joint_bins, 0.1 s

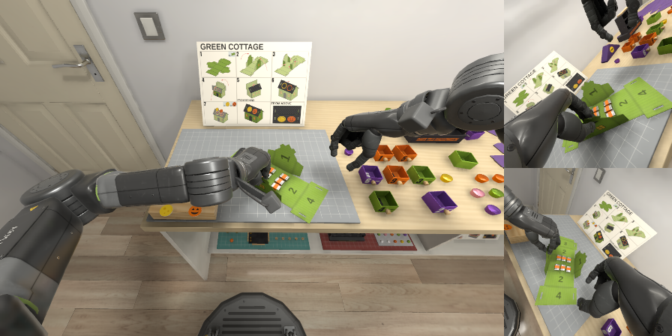R joints 90 70 -66 126 89 -71 31, 404 -205 182, -7 12 -99, 87 49 0, 19, tips 15 23 125, 15 71 125, 7 44 74, -10 40 66, -21 39 59. L joints 70 28 -74 129 28 -81 63, 420 -25 89, 24 -15 -96, -83 48 -28, 0, tips 15 -39 124, 24 -50 125, 6 -53 125, -10 -41 56, -22 -42 51. Torso joints 256. Base. Head 0 45. Camera 108 -1 492, 65 0 -76, 0 -100 0

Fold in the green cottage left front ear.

128 128 128 128 128 128 128 49 128 128 128 128 128 128 128 128 128 128 128 128 128 128 128 127 123 128 127 122 115 137 0 128 128 128 128 128 128 128 128 128 128 128 128 128 128 128 128 128 128 128 128 128
